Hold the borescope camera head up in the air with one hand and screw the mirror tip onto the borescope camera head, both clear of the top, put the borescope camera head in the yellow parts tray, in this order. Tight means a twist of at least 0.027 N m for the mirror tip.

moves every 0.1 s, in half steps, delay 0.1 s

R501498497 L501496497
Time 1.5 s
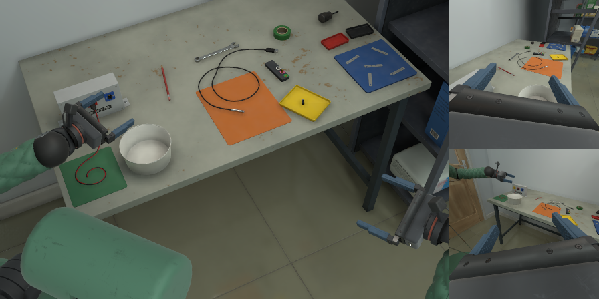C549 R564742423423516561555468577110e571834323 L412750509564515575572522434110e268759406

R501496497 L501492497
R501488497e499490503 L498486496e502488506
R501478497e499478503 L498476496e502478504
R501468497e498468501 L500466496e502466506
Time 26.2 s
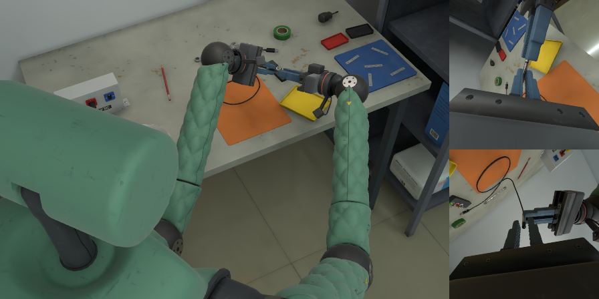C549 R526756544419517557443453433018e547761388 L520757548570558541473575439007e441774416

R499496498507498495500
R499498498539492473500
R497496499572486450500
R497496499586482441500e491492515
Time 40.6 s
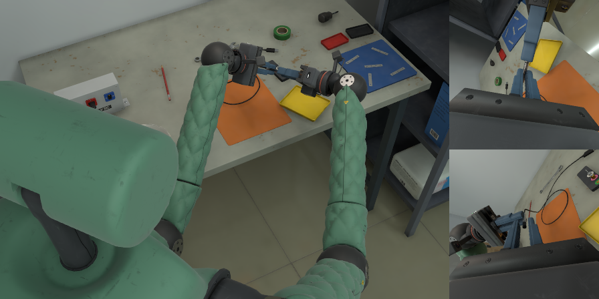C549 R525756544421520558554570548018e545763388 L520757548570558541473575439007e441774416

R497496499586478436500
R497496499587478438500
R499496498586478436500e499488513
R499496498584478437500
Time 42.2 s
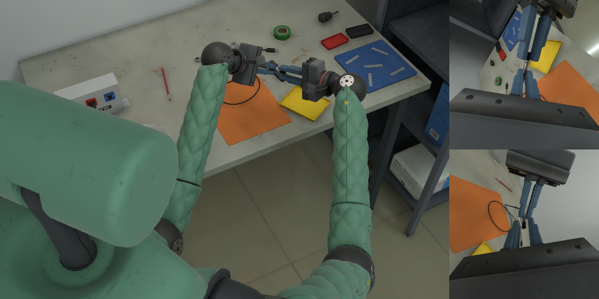C549 R525755544422521559496404529018e548762387 L520757548570558541473575439007e441774416

hold
R497496499495502504500
R497496499464510528500e489494515
R497496499433518552500
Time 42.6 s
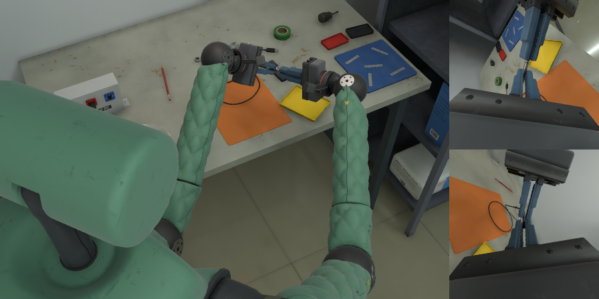C549 R525755544422521559501406534007e548762387 L520757548570558541474575439007e441774416

R497496499418522562500e491492515
R497496499416524563500
R497498497414524564500e491492515
R498498496414522564500
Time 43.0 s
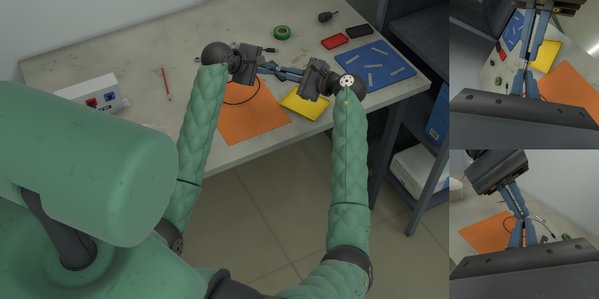C549 R525755544422521559546454576007e547762387 L520757548570558541473575439007e441774416

R497496499418522562500
R497496499416522563500e489494515
R497496497414524564500
R497498497416522563500
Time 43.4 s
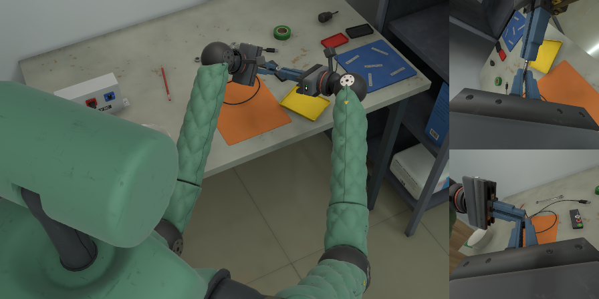C549 R525755544422521559562533571007e546763388 L520757548570558541473575439007e441774416

R497496497416522563500e492490516
R497496497416522563500
R497496497414522564500
R497498497414522564500e489492515
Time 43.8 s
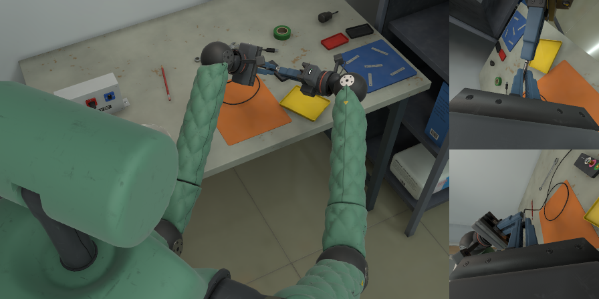C549 R525755544422521559538590519007e545763388 L520757548570558540473574439007e441774416

R497496497416522563500
R497496497416522563500
R497496499414522564500e490490517
R497496497416522563500
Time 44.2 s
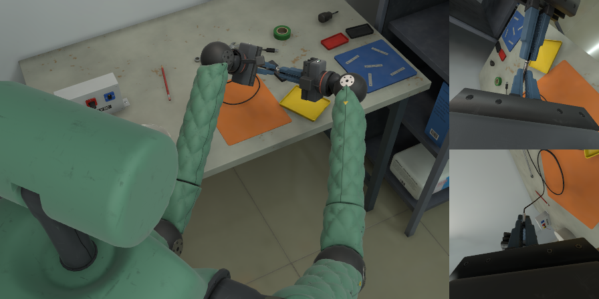C549 R525755544422521559489588454007e544763388 L520757548570558540473574439007e441774416

R497496497415522561500e489490515
R497496497415522561500
R497496497416522563500
R497496499418522562500e488492518
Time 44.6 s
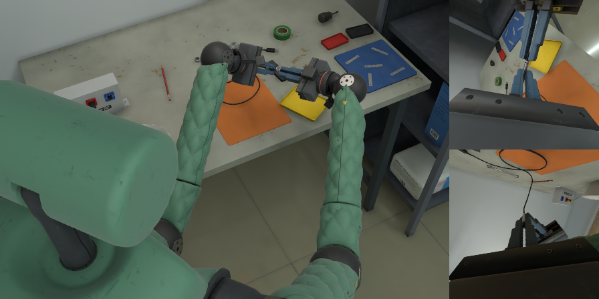C549 R525756544422521559447528420007e542764389 L520757548570558540473574439007e441774416

R497494499416522563500
R497496499421520561511
R497494499451512538500
R499496498483504511500
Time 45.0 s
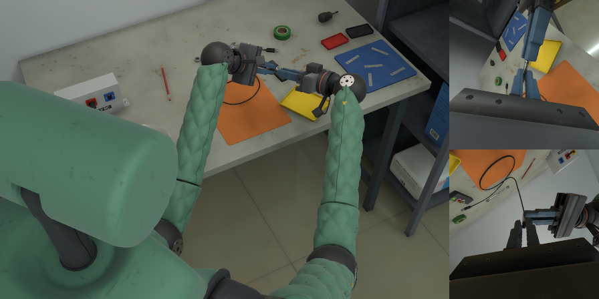C549 R525756544422520559439456434018e540764389 L520757548570558541473575439007e441774416

hold
R498496496507498495500
R497496497538490471500e497490514
R499496498570482449500
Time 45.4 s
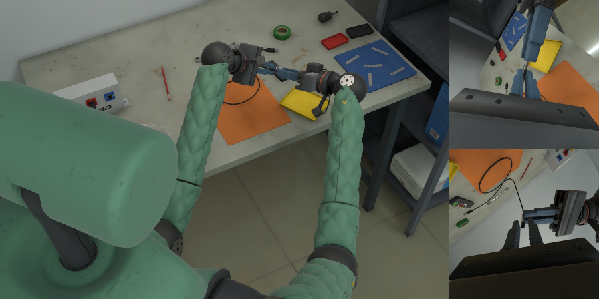C549 R525755544422521559439459432018e540764389 L520757548570558541473575439007e441774416

R499496498583478439500
R499498498584478437500e509486511
R499496498584478437500
R497496499584478437500e505488513
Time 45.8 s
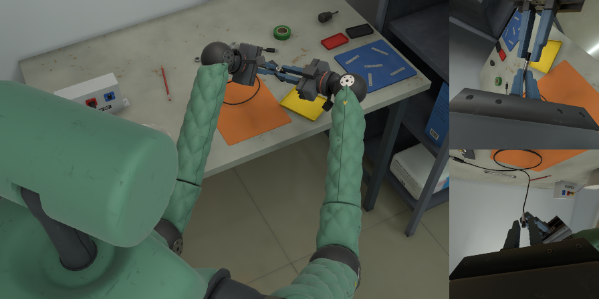C549 R525755544422521558450534421018e541764389 L520757548570558541473575439007e441774416

R499496498585478434500
R497498497587478433500
R499496498584478437500e503488512
R499498498586476436500
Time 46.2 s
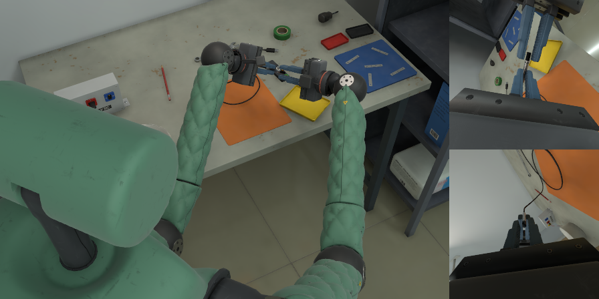C549 R525755544422521559494591459018e544763388 L520757548570558541473575439007e441774416

R497496499586476436500
R499498498586478436500e503490512
R499496498586478436500
R497496497586478436500e501492513
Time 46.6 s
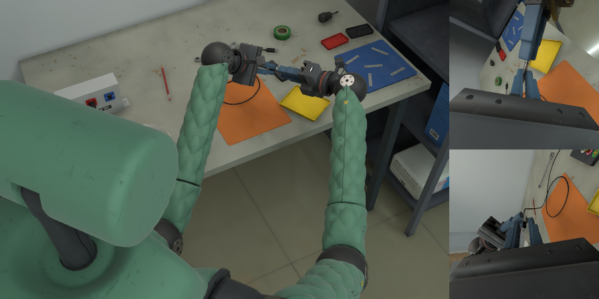C549 R525755544422521559542588524018e545763388 L520757548570558541473575439007e441774416

R497496499584478437500
R497498497584478437500e499490513
R499496498585476434500
R497498499584478437500
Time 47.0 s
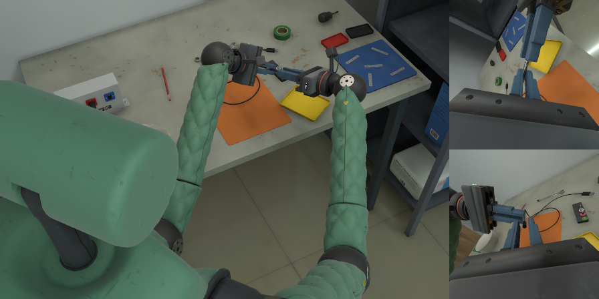C549 R525755544422521559563526573018e546763388 L520757548570558541473575439007e441774416

R499496498584478437500e499492513
R498496496586476436500
R497494499586476436500
R497496499586478436500e499488513
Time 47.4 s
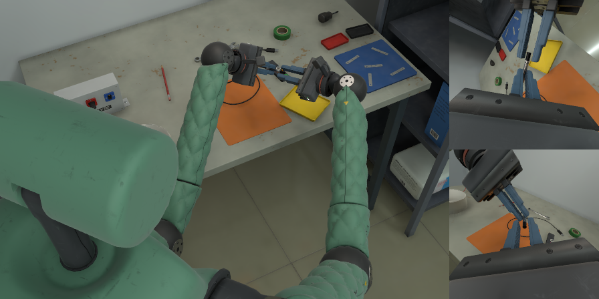C549 R525755544422521559542448574018e547763387 L520757548570558541473575439007e441774416

R499498498586478436500
R499498498579478439500e497490514
R499496498547488463500
R497496499517496489500
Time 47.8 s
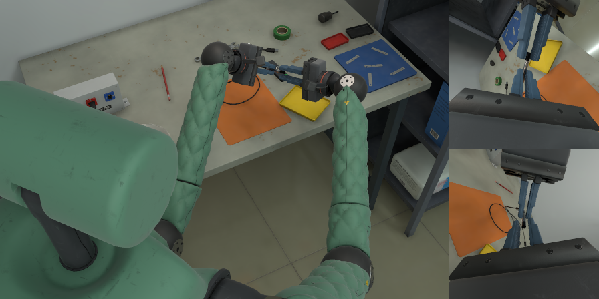C549 R525755544422521559499405532018e548762387 L520757548570558541473575439007e441774416

hold
hold
R497496497
R497496497500500500488
hold
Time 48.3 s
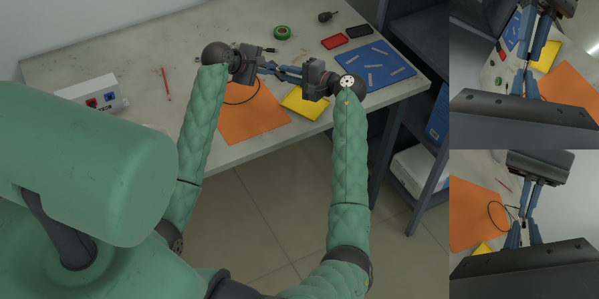C549 R525755544422520559497404529018e547763387 L520757548570558541473575439007e441774416

hold
hold
R497496499493500505500
R497496499463508526500
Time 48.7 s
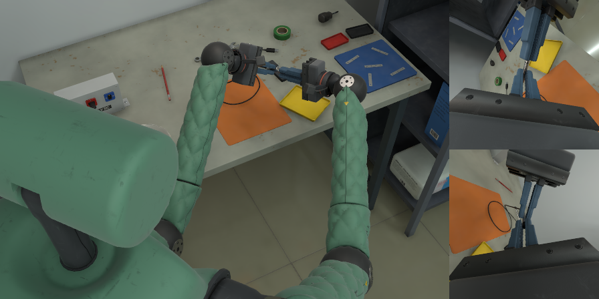C549 R525755544422520559497404529007e547763387 L520757548570558541474575439007e441774416

R497496499432518550500
R497496497419522560500e491492515
R497496497416522563500
R497496497416522563500
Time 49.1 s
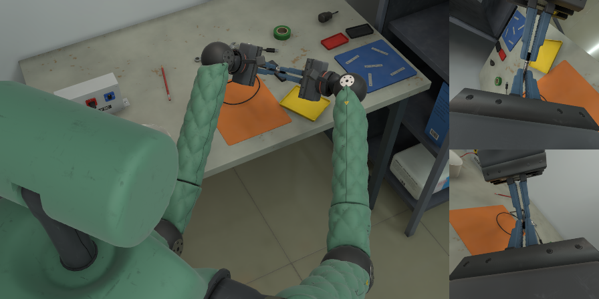C549 R525755544422521559530430565007e547762387 L520757548570558541473574439007e441774416

R497498499414522564500e492492516
R497498499416520563500
R497498497416520563500
R497496497414522564500e491492515
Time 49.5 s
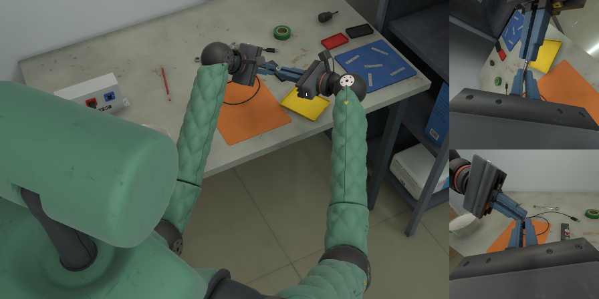C549 R525755544421520558560503580007e546762388 L520757548570559541473574439007e441774416

R497496497416522563500
R495496498416522563500
R497496497414520564500e493492514
R496496495416520563500
